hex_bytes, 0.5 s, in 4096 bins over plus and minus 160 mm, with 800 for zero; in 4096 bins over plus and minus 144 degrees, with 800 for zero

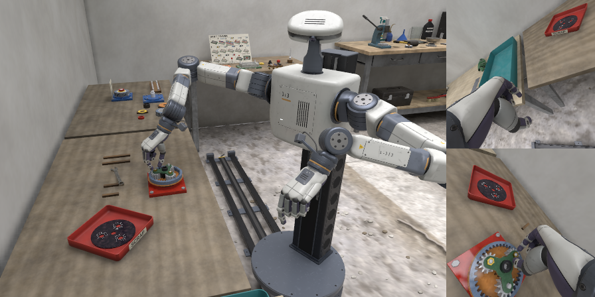R -265 617 1131, 0 100 1, -83 1 -56, 7, tips 15 31 124, 15 63 125, 7 43 74, -10 40 66, -21 39 60. L 179 542 715, 0 100 0, 84 0 54, 32, tips 15 -14 124, 15 -79 126, 6 -43 74, -9 -40 66, -21 -39 60. Base. Camera 705, 0 44 90, 100 1 0

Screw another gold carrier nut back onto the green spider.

8068028347FB7FF6ABEC7800800800800800800800800800800800800800800800800800800800800800AA6800800800800800800800800800800800800800800800800800800
